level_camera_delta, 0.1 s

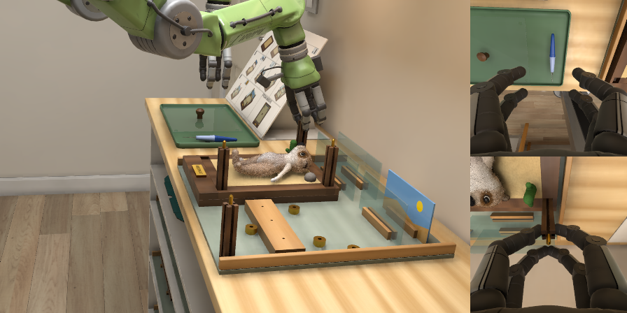R 188 338 1188, 34 94 9, -26 0 97, 10, tips 18 -13 145, 18 13 145, -18 3 145, -18 -6 146. L -31 294 1347, 0 100 -1, 24 -1 -97, 65, tips 19 41 147, 18 -40 147, -18 -40 147, -18 40 147. Base. Camera 455, 2 34 94, 100 -7 0

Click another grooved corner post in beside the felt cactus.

R501501501500500500490t501533479i501453463m500455460r500544461 L501501501500500500500t500500500i500500500m500500500r500500500 B500500500
